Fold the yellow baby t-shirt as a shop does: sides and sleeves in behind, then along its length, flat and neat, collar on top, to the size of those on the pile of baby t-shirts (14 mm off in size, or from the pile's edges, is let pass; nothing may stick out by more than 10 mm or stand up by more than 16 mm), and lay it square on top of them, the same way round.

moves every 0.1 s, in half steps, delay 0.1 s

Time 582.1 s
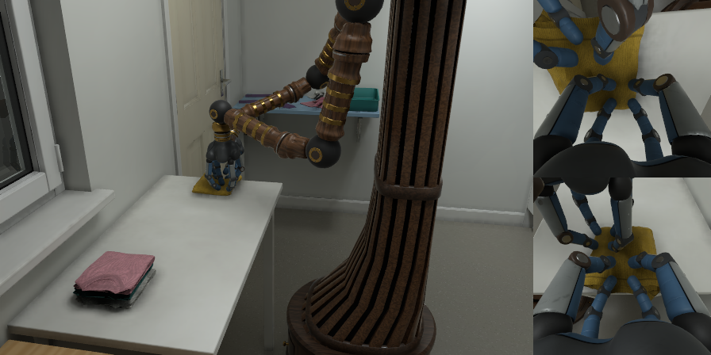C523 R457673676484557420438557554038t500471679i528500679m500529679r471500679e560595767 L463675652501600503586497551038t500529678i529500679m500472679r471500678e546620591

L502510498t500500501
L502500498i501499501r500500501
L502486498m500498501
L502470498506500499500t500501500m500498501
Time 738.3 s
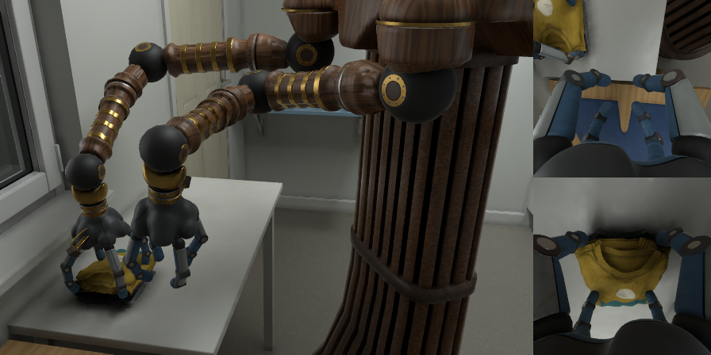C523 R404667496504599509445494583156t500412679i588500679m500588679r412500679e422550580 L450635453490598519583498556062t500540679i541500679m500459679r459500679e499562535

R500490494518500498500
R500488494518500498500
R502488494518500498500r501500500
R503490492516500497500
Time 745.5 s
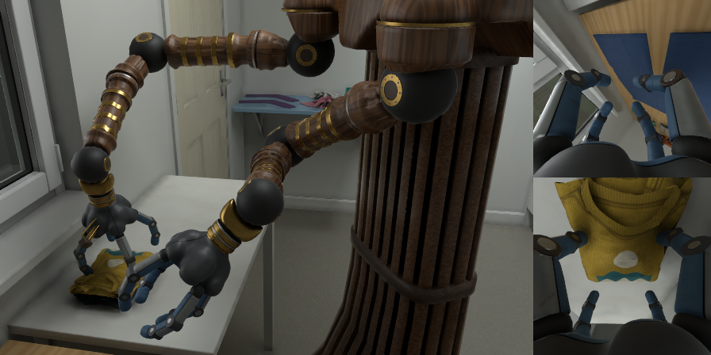C523 R408662509506597522445485582156t500412679i588500679m500588679r412500679e422544584 L448635417428567482560573533062t500540679i541500679m500459679r459500679e515597532

R503464499497500501500e502474507
R502460501497500501500i499500500
R502466501495500502500
R504472501490500503500
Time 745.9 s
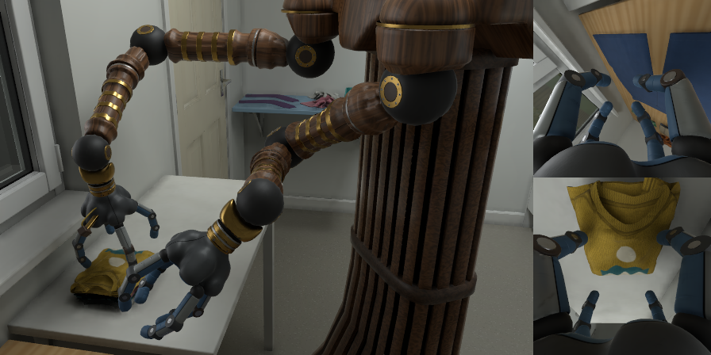C523 R408656509505598520445486582157t500412679i589500679m500588679r412500679e423539586 L448635417428567482560573533062t500540679i541500679m500459679r459500679e515597532

R505474504486500504500
R506472508483500505500
R507470511481500506500
R507468515478500507500t500501500
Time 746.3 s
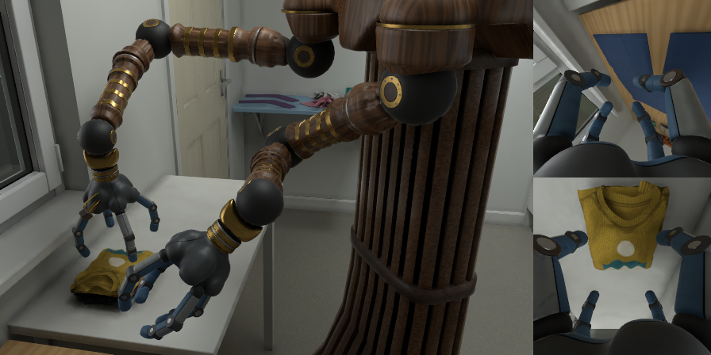C523 R408650510502599510445493583157t500412679i588500679m500588679r412500679e425535596 L448635417428567482560573533062t500540679i541500679m500459679r459500679e515597532

R512468521478502509500e531486581
R512468525476502509500e537488583
R516470533476500509500
R519474538476500509500
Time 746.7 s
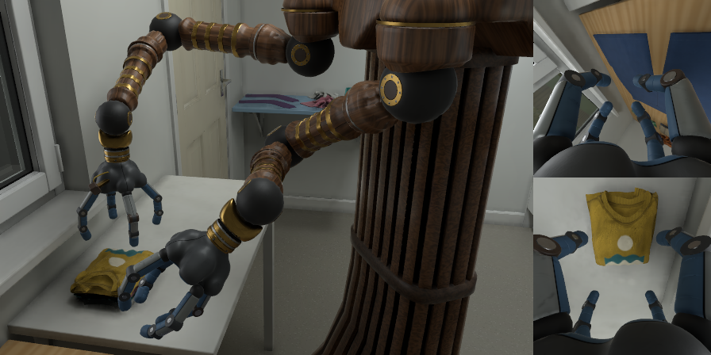C523 R410643514496600493446503584156t500412679i588500679m500588679r412500679e432532613 L448635417428567482560573533062t500540679i541500679m500459679r459500679e515597532

R519476543476500509500
R520480545476500509500
R523484548476500509500e579514597
R523486550477500507500e583514590
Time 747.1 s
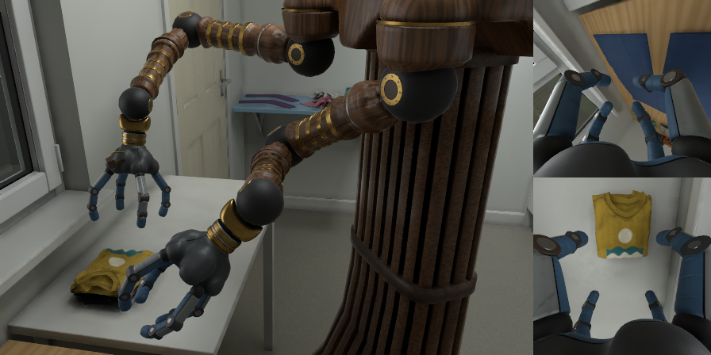C523 R413638523489596475445515582156t500412679i588500679m500588679r412500679e446534635 L448635417428567482560573533062t500540679i541500679m500459679r459500679e515597531

R521488550481500506500e581516579
R522492546483502507500e578518567
R520496539485502506500 L501500498
R517496531488500504500
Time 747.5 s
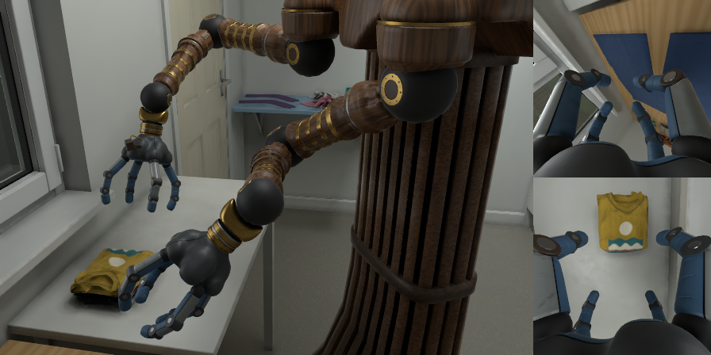C523 R417635533483591461444524580156t500412679i588500679m500588679r412500679e464536652 L448635417428567482560573533062t500540679i541500679m500459679r459500679e515597531

R509496518
hold
hold
hold
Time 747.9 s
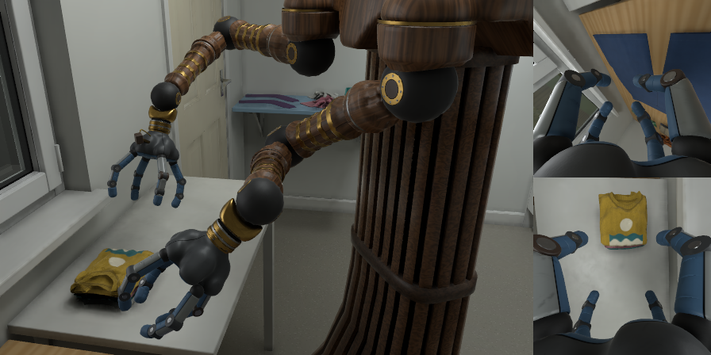C523 R419635538482588456444527578156t500412679i588500679m500588679r412500679e472538658 L448635417428567482560573533062t500540679i541500679m500459679r459500679e515597531

hold
R504498499 L504498501
R504498501
hold
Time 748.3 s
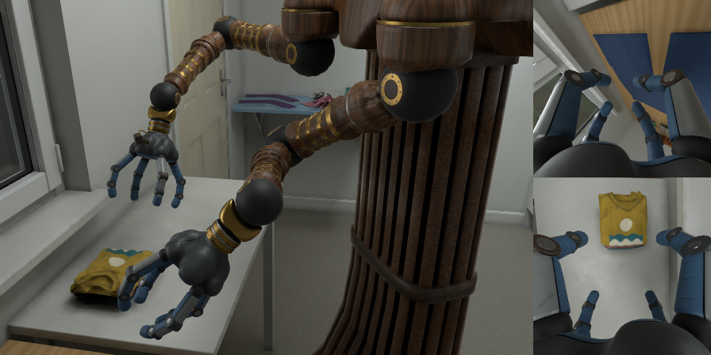C523 R419635538482588456444527578156t500412679i588500679m500588679r412500679e472538658 L448635417428567482560573533062t500540679i541500679m500459679r459500679e515597531

L503500499
hold
hold
hold
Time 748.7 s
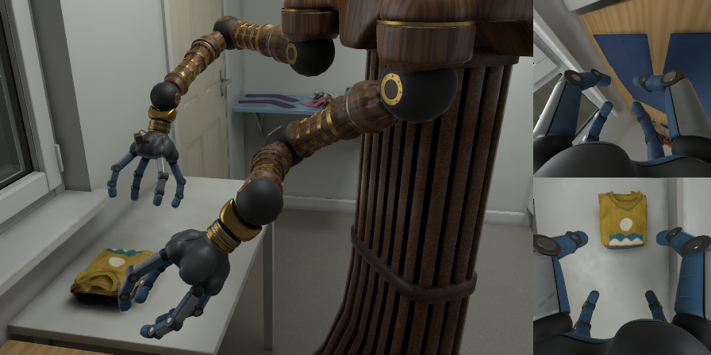C523 R419635538482588456444527578156t500412679i588500679m500588679r412500679e472538658 L448635417428567482560573533062t500540679i541500679m500459679r459500679e515597532

hold
hold
hold
hold
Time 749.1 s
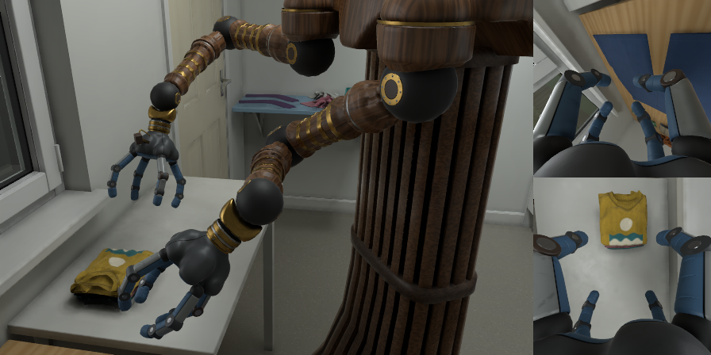C523 R419635538482588456444527578156t500412679i588500679m500588679r412500679e472538658 L448635417428567482560573533062t500540679i541500679m500459679r459500679e515597532

done
